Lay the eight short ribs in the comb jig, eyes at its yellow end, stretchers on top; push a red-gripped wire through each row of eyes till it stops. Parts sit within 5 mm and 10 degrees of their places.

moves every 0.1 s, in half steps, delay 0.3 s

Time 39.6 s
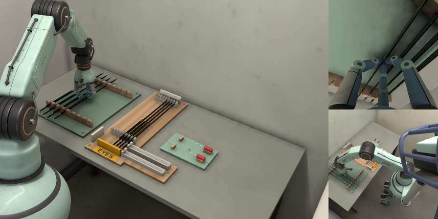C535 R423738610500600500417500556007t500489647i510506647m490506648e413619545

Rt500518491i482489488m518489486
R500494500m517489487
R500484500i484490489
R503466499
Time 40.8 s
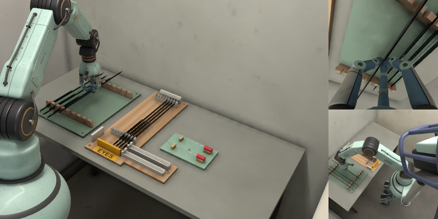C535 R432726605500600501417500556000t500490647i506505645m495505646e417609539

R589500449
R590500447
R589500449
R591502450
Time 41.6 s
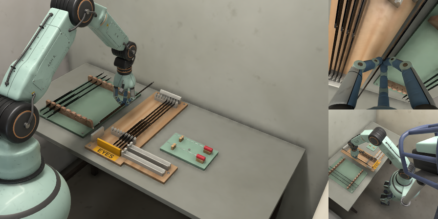C535 R471727583499600501417499555000t500490647i506505645m495505646e436605528

R519522490
R505518498
R500508500
hold
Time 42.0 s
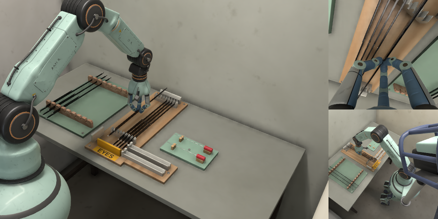C535 R485729574499600501417499555000t500490647i506505645m495505646e444607525

hold
R500506500
R500512500
R500516500500502500500
R500518500t500512494i488492492m513491491
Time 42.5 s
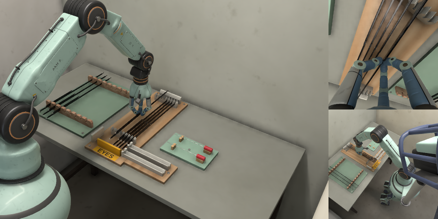C535 R486731574500600501417499555000t500490647i506505645m495505646e445609526

R500516500t500504498i496497498m504497497
R500512500t500499500i501501500m499501500
R500506500t500497500i503501500m498501500
Rt500495500i504502500m496502500
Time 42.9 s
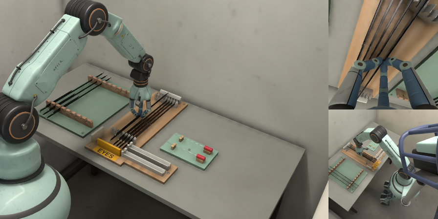C535 R486735574500600501417499556000t500490647i506505645m495505646e446611527

R500498500t500493500i507503501m491504500
Rt500492500i507503501m491503500
Rt500493500i504501501m494502500
Rt500494500m498500500
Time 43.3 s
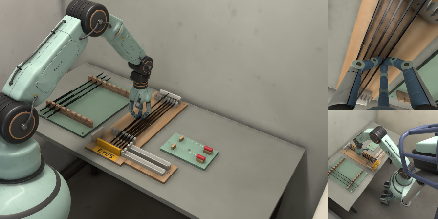C535 R486736574500600501417499556006t500487646i509507645m493507646e446612527

Rt500497500
Rt500502500
hold
Rt500503501
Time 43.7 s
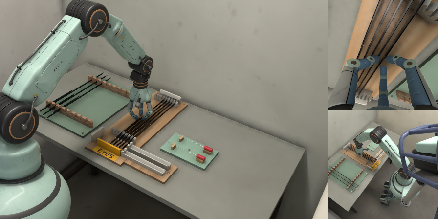C535 R486736574500600501417499556021t500480646i515509646m485509646e446612527

hold
R500498500
R500486500
R497474501
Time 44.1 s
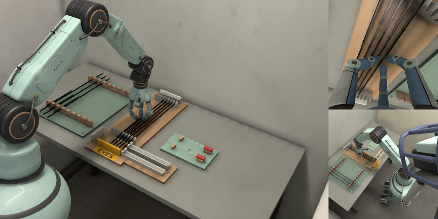C535 R486736574500600501417499556020t500481646i515509647m485509646e446612527

R481466510
R460466521500498500500
R437478535
R418492545
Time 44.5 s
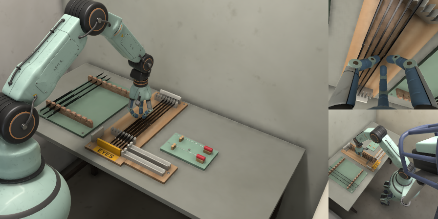C535 R486733574500600501417499556019t500482647i515509647m485509646e445610526

R408498548
R406498549
R405500551
R405500551
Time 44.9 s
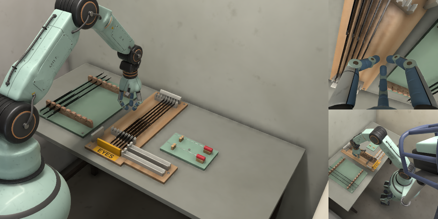C535 R473728581500600501417499555019t500482647i515509647m485509646e437606528

R405500551
R407498550
R407498550
R407498550
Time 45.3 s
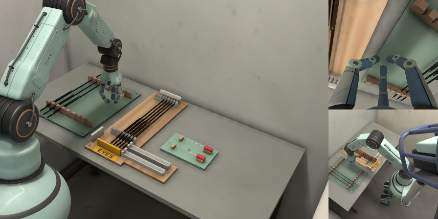C535 R452728592500600501417500555019t500482647i515509647m485509646e427606533

R410500549
R416502544
R435508535
R454520525
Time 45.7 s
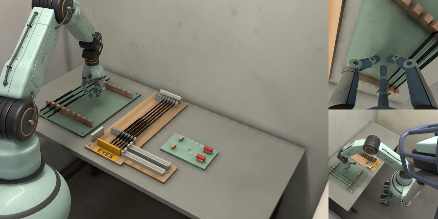C535 R431727603500600501417500555019t500482647i515509647m485509646e417608538

R476532512
R491542505
R497538501
R500530500
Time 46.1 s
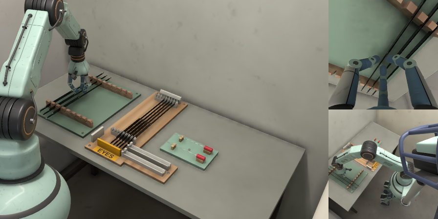C535 R416729611500600501417500555019t500482647i515509647m485509646e409613543

R500516500
hold
hold
R500500500t500506500i496498500m504498500
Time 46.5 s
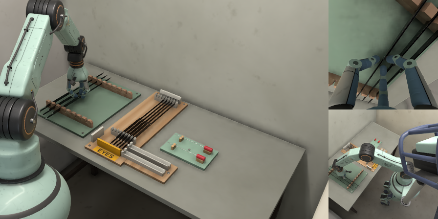C535 R415737612500600501417499555019t500482647i515509647m485509646e409618546

hold
Rt500506500i496497500m504498500
Rt500506500i495497500m504498500
Rt500506500m504498501
Rt500500499i495497499m504497500
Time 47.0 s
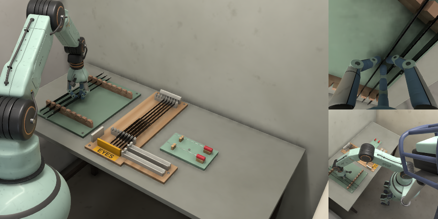C535 R415738612500600501417499555013t500486647i512507647m487508646e409619546

Ri494496499m500499499
Rt500506497i496497497m504497497
Rt500514495i491494494m510494494
Rt500518492i484490488m517490489
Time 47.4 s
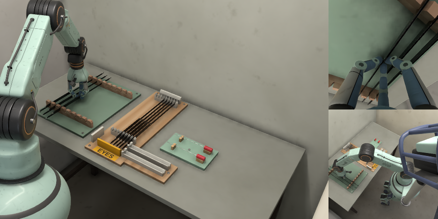C535 R415738612500600501417499555007t500489648i509506648m490506648e409619546

R500498500t500519490i482488486m518488487
R500488500i483487487m516488488
R500474500
R504456500m516489489
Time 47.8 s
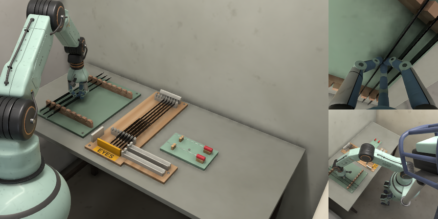C535 R415738612500600501417499555001t500491647i506506646m493506646e409619546

R514444492
R536456480
R560476468
R581492459
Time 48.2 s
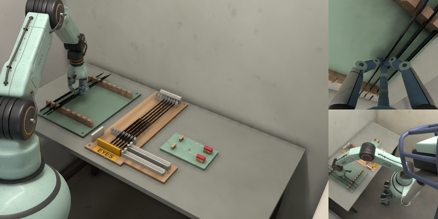C535 R416733612500600501417499555000t500491647i505505646m494505645e409615544

R592498452
R594500451
R594500451
R593500450
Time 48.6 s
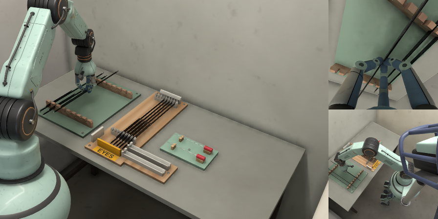C535 R428726605500600501417499555000t500491647i506505646m494505645e415608539

R595502449
R597502450
R594500451
R595500449
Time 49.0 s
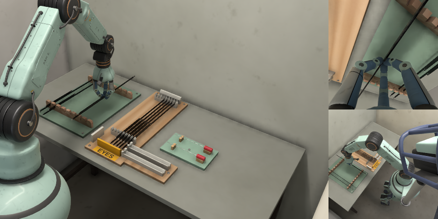C535 R448726594499600501417499555000t500491647i506505646m494505645e425605533

R590502451
R574508460
R557514469
R534520483
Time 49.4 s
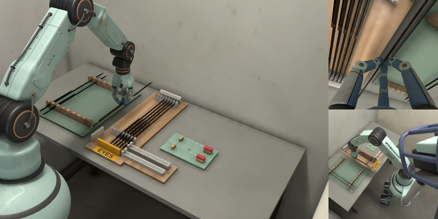C535 R470727583499600501417499555000t500491647i506505646m494505645e436605528

R515522495
R503514499
hold
hold
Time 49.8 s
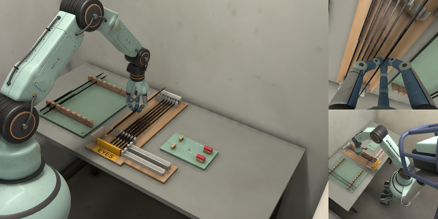C535 R483729576499600501417499555000t500491647i506505646m494505645e443608526

hold
R498506499500502500500
R498512499501502498500
R500516500
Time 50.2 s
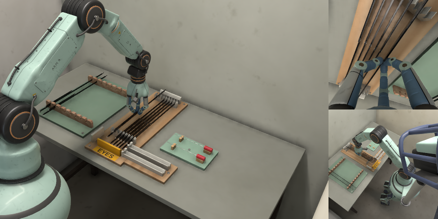C535 R483731576500600501417499555000t500491647i506505646m494505645e443609526

R500518500t500517490i484488488
R501518498502502501500t500511493i489492492m510492492
R500512500t500500497i501498498m499498498
R500506500500500500500t500493499i509503500m492503501
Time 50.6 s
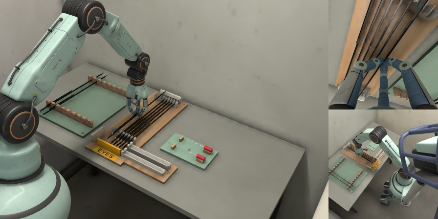C535 R483734576501600501417500556000t500491647i506505646m494505645e444610527

R500500500t500492500i510504501m491504502
Rt500492501i510504502m490504503
R500498500t500493501i504502501m495502501
Rt500493501m499500500
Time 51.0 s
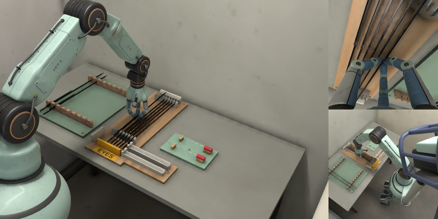C535 R483736576500600502417499556008t500487646i510507645m490507645e444611528

Rt500495501
Rt500499501
Rt500503500
hold
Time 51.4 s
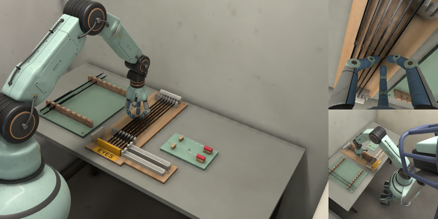C535 R483736576500600502417499556022t500480646i516509646m484509647e444611528

hold
R500486500
R497472503500498500500
R480464512497498501500
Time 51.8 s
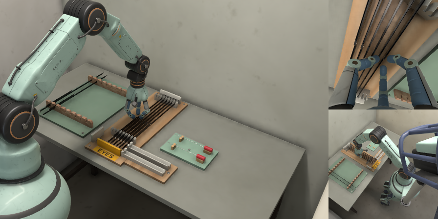C535 R483736576500600502417499556020t500482646i516509647m484509647e444611528

R458466524
R433478538
R413494547
R404498553
